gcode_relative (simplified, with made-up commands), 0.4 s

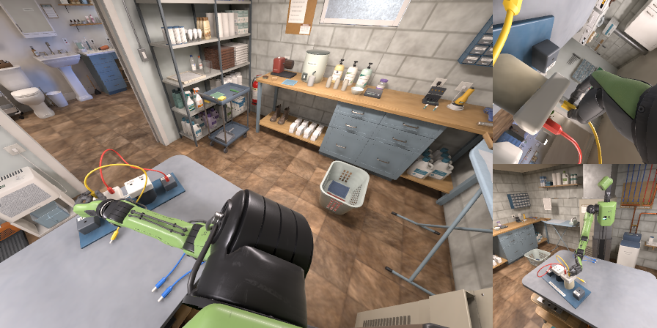R 731 -318 167, 72 -68 -8, 68 73 -8, 7, tips 15 34 124, 24 59 126, 1 52 125, -10 43 56. Base. Head -77 44. Camera 68 -80 696, 16 -70 -69, -98 -22 0

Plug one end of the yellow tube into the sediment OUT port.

G91 G1 X-0.2 Y0.1 Z-0.6 A0.0 B0.0 C0.0 S0.0
M100 (thumb) 2.0 12.5 -10.1
M100 (index) -1.7 -6.5 -4.0
M100 (middle) -0.6 -6.4 -5.0
